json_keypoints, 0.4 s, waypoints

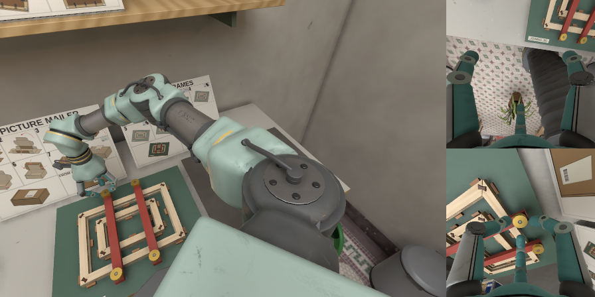R 602 -280 92, -1 0 -100, -11 -99 0, 36, tips 0 -26 147, 23 13 146, -23 13 147. L 444 86 345, 0 0 -100, 0 -100 0, 142, tips 0 82 147, 71 -41 147, -71 -41 147. Base. Head -65 44. Camera 62 -75 685, 29 -65 -70, -91 -42 0
{"right": {"points": [602.2, -280.8, 212.0, 604.6, -252.3, 92.1, 598.5, -308.2, 91.9], "thumb": [0.0, -26.0, 146.7], "index": [22.7, 12.7, 146.0], "middle": [-22.6, 13.5, 146.8]}, "left": {"points": [444.1, 85.4, 465.5, 443.9, 4.5, 345.4, 443.8, 166.6, 345.6], "thumb": [0.0, 82.0, 146.6], "index": [71.1, -41.0, 146.5], "middle": [-71.1, -41.0, 146.5]}, "base": [0.0, 0.0, 0.000], "head": [-1.141, 0.772]}

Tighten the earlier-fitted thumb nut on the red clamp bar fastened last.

{"right": {"points": [602.8, -280.3, 192.5, 605.2, -251.7, 72.6, 599.1, -308.0, 72.4], "thumb": [0.0, -25.6, 146.6], "index": [22.8, 12.9, 146.1], "middle": [-22.8, 13.5, 146.9]}, "left": {"points": [444.4, 85.6, 465.3, 444.1, 4.6, 345.3, 444.0, 166.7, 345.3]}, "base": [0.1, -0.1, 0.000]}
